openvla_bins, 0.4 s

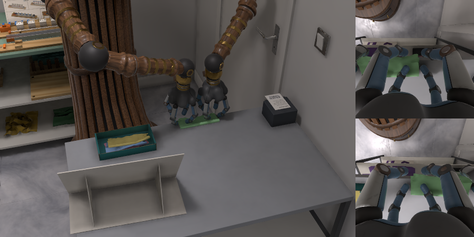R 11 -7 2048, -7 72 69, 87 38 -31, 55, tips 0 -37 179, 38 0 179, 0 37 179, -37 0 179. L 160 -34 2080, 2 71 70, 48 -63 62, 55, tips 0 37 178, 37 0 179, -1 -37 179, -37 0 179. Base. Camera 1296, -1 -78 -62

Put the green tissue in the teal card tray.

127 125 131 127 130 129 73 128 128 128 128 128 128 128 128 128 128 128 128 127 126 130 128 129 129 74 128 128 128 128 128 128 129 127 129 128 128 128 128 128 128
